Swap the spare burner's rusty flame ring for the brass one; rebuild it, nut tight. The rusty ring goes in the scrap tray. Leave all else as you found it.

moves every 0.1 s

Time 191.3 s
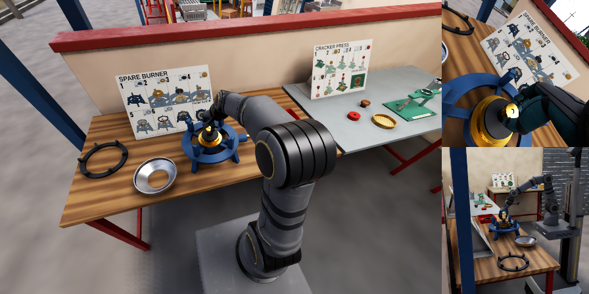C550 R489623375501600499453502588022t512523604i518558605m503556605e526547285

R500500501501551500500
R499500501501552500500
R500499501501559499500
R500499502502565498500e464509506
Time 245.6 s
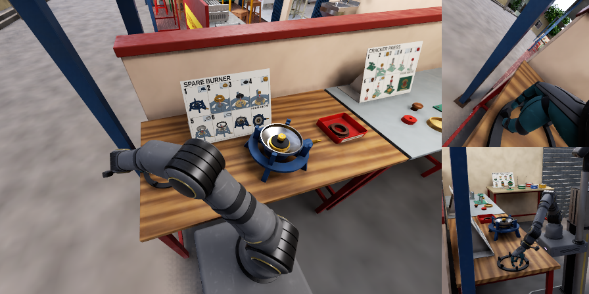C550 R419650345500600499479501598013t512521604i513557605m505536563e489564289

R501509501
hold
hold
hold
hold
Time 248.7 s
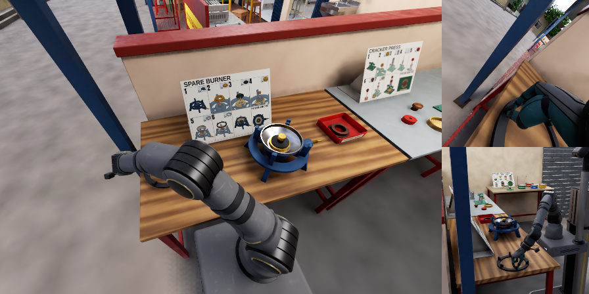C550 R419651345500600500479500598000t513535602i513550605m506538553e488565289

R505483501498500508500
R508475502497500512500
R510469502496500515500
R514464504496500519500
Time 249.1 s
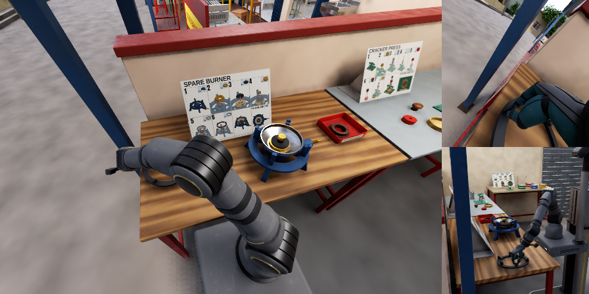C550 R421646346490599498479500598000t513535602i513550605m506538553e494560288

R518460504495500522500
R523458505494500524500
R527458506494500525500
R528461506494500524500
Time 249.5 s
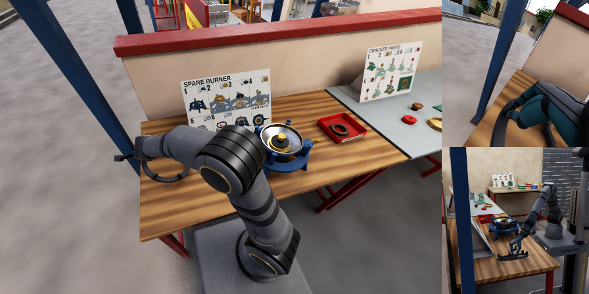C550 R427632347463592492479500598000t513535602i513551605m506538553e510551285

R528466506495500523500t507539468i512454458
R526471506495500520500
R524477506497500517500
R521482506497500514500
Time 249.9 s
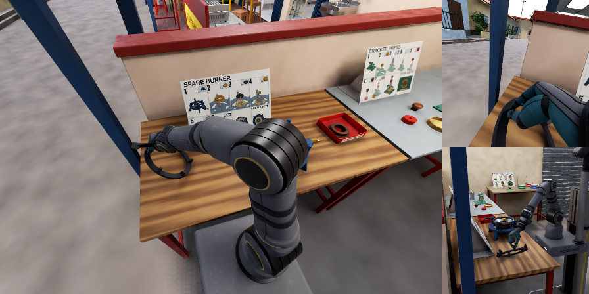C550 R433624348445583488479501598000t512536602i513551605m506538553e519548285

R519485505498500512500
R518486505498500511500t508538470
R521484505497500514500
R527482507496500517500
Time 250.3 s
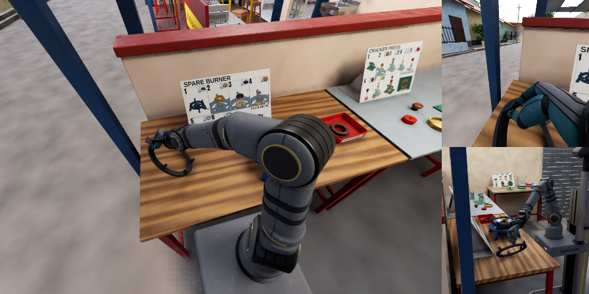C550 R438620349436575486479500598000t512537602i513552605m506538553e529548288

R533479508495500520500
R539477510495500524500i513452457
R543477511496500526500
R545480511495500526500
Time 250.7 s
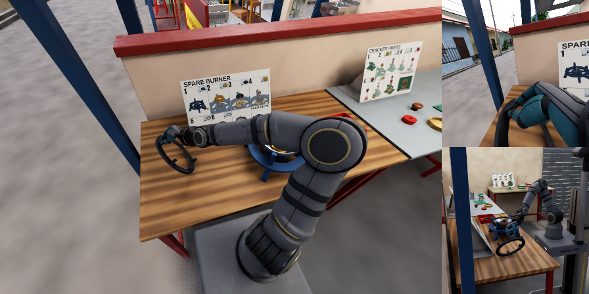C550 R448615351421558483480501598000t512538602i513553605m506538553e552555296

R545484510496500524500t508536472i513452456
R541487509497499519500
R535486507498499513500
R525477505499499508500
